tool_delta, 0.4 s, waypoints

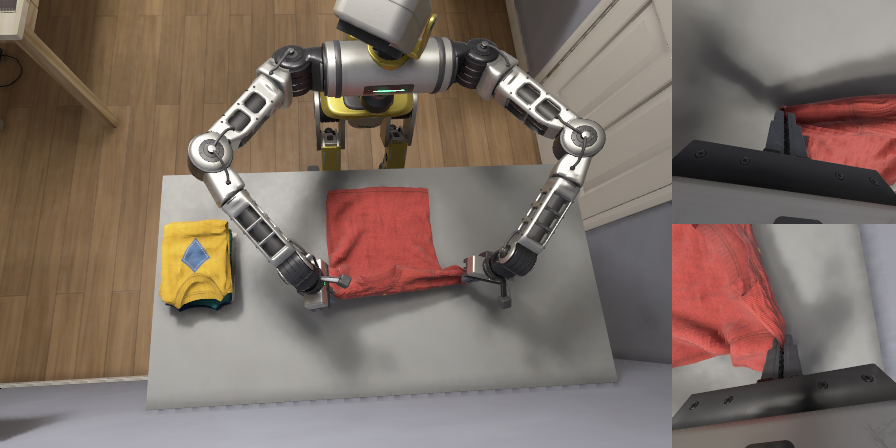R 29 997 76, 40 89 -22, 4 -25 -97, 3. L 398 1031 129, -18 98 -9, -97 -16 17, 3. Base. Camera 1902, 4 96 26, 100 -4 0

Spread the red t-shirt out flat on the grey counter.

R490517532503502501502 L514489517500494497499 B500500500
